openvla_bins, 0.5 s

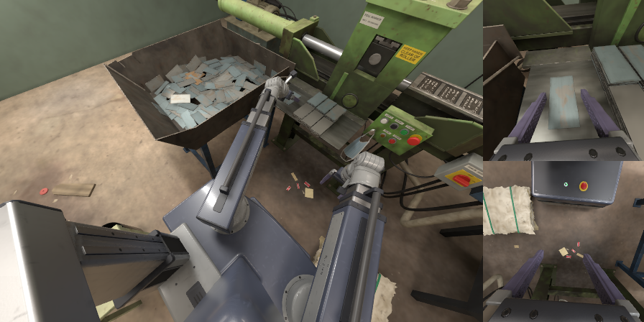R 397 124 712, 0 49 87, -67 -65 36, 80. L 276 -352 882, 57 -13 81, 67 65 -37, 69. Camera 1312, 0 -49 -87

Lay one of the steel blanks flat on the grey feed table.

128 128 128 128 128 128 255 111 126 96 154 152 114 225
